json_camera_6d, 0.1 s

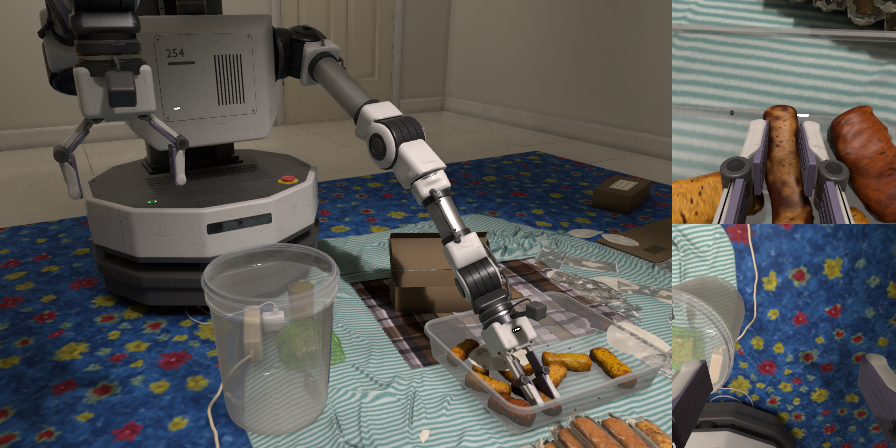R -231 -38 604, 0 94 35, -89 17 -43, 96. L 342 285 897, 39 84 -38, -89 23 -40, 21. Camera 611, 0 -94 -35
{"right": {"position": [-0.231, -0.038, 0.604], "rotation": [0.461, 0.310, -0.831, -0.887, 0.166, -0.430], "gripper": 0.096}, "left": {"position": [0.342, 0.285, 0.897], "rotation": [0.247, -0.488, -0.837, -0.888, 0.232, -0.397], "gripper": 0.021}}

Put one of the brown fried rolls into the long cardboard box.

{"right": {"position": [-0.231, -0.038, 0.604], "rotation": [0.461, 0.311, -0.831, -0.887, 0.165, -0.430], "gripper": 0.096}, "left": {"position": [0.341, 0.276, 0.894], "rotation": [0.248, -0.488, -0.837, -0.888, 0.230, -0.398], "gripper": 0.020}}
